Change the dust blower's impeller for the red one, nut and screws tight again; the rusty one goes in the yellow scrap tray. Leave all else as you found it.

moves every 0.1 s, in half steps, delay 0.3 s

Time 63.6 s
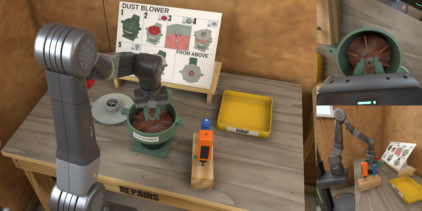C545 R489717452500600500401500484027e450600393

R500500500500456500500
R500500500500412500500
R500500500500398500500
R498500499500398500500
R498500499500398500500
R498500499500398500500
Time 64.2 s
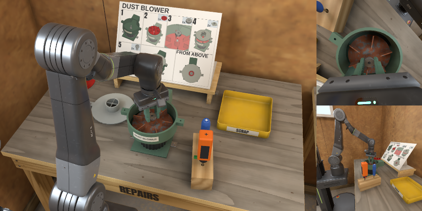C545 R489717452500600500417500445027e450600393

R498500499500398500500
R498500499500398500500
R497500497500398500500
R497500497500398500500
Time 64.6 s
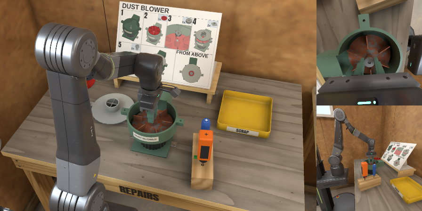C545 R489717453500600500480500402027e450600393

R497500497500396500500
R498500496500396500500
R498500496500398500500
R498500496500398500500
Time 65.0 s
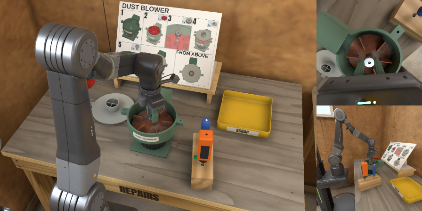C545 R489717453500600500555500416027e450600393

R498500496500398500500
R498500496500398500500
R498500496500398500500
R501500496500396500500
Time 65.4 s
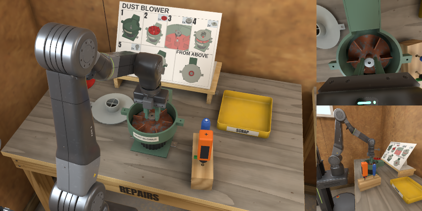C545 R489717453500600500598500480027e450600393

R501500496500396500500
R501500496500398500500
R501500496500398500500
R501502496500398500500
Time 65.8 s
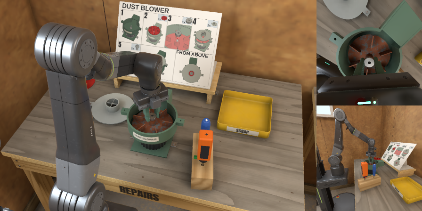C545 R489717453500600500583500556027e450600393

R503502497500398500500
R503502497500398500500
R503502497500398500500
R501502498500398500500
